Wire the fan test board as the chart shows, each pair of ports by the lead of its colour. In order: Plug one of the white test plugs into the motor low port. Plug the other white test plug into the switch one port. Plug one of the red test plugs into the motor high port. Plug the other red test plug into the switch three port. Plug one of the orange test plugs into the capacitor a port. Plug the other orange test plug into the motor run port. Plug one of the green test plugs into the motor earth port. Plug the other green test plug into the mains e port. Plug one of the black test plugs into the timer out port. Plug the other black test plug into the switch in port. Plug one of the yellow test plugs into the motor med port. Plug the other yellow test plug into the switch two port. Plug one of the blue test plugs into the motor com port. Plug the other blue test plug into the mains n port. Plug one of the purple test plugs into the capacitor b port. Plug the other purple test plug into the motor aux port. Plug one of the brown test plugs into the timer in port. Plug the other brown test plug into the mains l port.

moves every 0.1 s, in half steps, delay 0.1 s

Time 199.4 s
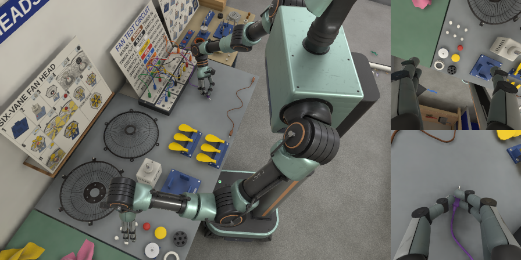C560 R529815492523576439426473439000t500491644i512503644m488512647e558716489 L457750309500600500505500600126t500575645i512426647m488426647e533716308

R499458504t500514493i500495498m500480491
R493438512505500503500t500509496i500499500m500483493
R486422520508498506500t500511495i500498499m500482492
R478420530515496513500t500515492i500495497m500479491
R470426538528492520500t500518490i500492496m500477489
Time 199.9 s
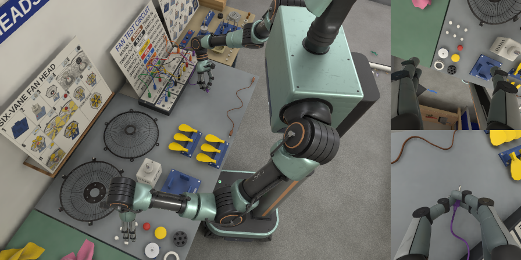C560 R527804495522578442427474437000t500492644i512499643m488513647e573715494 L457750309500600500505500600126t500575645i512426647m488426647e533716308

R463428542535492526500t500521487i500490494m500474487
R455428550543490533500t500524485i500488493m500472485
R446428565551486539500t500526483i500487491m500470483
R440434574558484544500t500525484i500487492m500469483
R436444577560484545500
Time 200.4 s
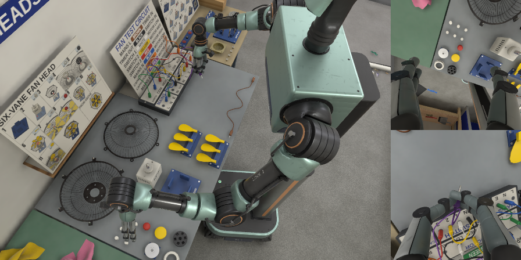C560 R516786509504597474439482423000t500493643i512497641m488513647e587702509 L457750309500600500505500600126t500575645i512426647m488426647e533716308

R434458576560484545500
R436470573560484545500
R442486568558486544500
R453502561556486542500
R457522560553488541500
